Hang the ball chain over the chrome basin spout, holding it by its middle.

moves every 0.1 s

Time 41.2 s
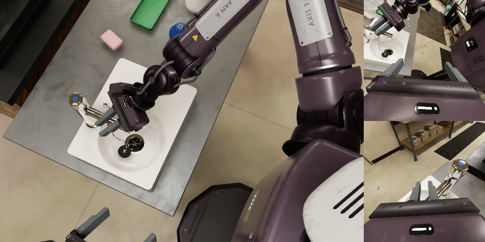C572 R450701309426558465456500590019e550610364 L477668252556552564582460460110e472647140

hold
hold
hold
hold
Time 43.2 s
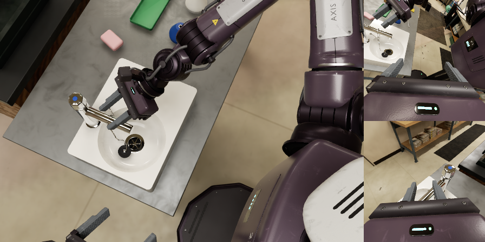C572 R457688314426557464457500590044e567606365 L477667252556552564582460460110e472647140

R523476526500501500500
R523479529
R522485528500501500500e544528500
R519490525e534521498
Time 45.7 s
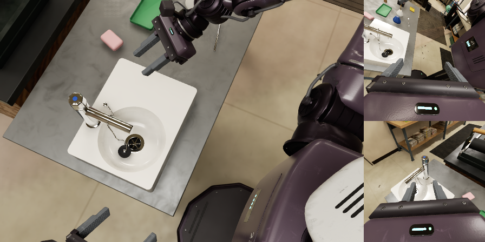C572 R477676343425557467459500591044e601607358 L477668253556552564582460460110e472647140

done
